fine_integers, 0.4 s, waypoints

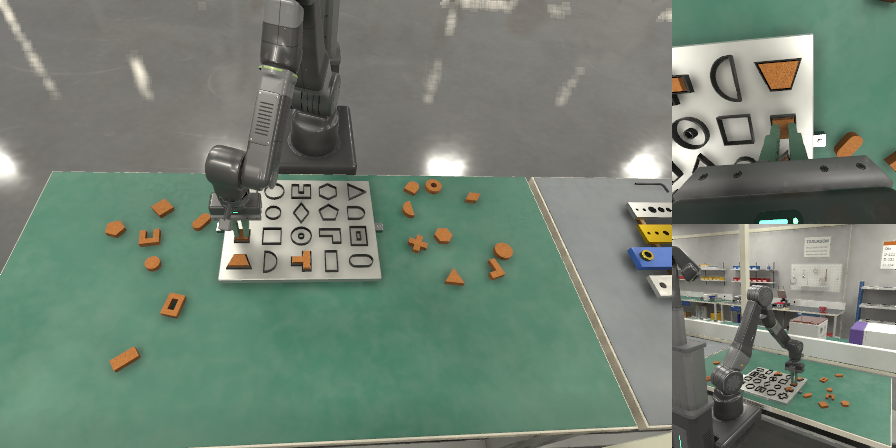R 435 -189 44, 0 0 -100, 0 -100 0, 12. Base. Camera 1004 -47 853, -59 9 -80, 6 100 7
43500,-18933,4429,31404,8,46,1196,0,0,0

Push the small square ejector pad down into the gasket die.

44172,-20857,6093,31415,-199,1,4896,1,5,1
